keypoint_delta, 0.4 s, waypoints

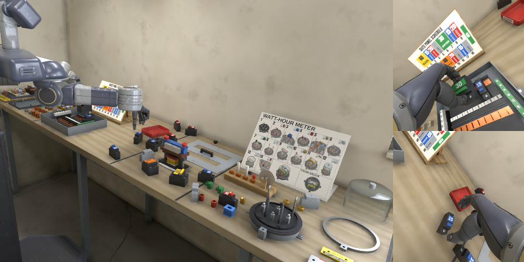R -275 554 1537, 0 100 0, 24 1 97, 80, tips 15 0 125, 24 94 125, 7 94 125, -10 40 66, -22 39 60. L -646 515 1752, 0 100 0, -63 0 -78, 39, tips 16 -19 125, 23 -73 125, 6 -73 125, -10 -43 56, -22 -42 51. Base. Camera 658, 3 34 94, 100 -9 0

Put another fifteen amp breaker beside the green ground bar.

R500516498505501512497500492t500504500i500493500m500494500r500501499l500500499 L500507498509501514489500491t501480496i499510498m499509497r500500500l501501501 B500500500
